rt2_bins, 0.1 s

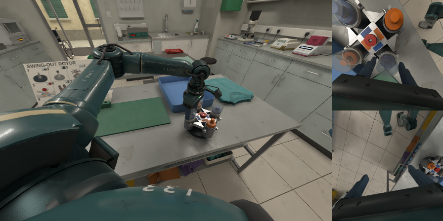R 370 -190 332, 0 0 -100, 0 100 0, 110. L 489 176 127, 1 0 -100, -100 3 -1, 61. Base. Head 35 41. Camera 99 48 486, 62 43 -66, 57 -82 0

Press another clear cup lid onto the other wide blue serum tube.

0 128 128 128 128 128 128 0 128 128 128 128 128 128 111 128 128 128 128 128
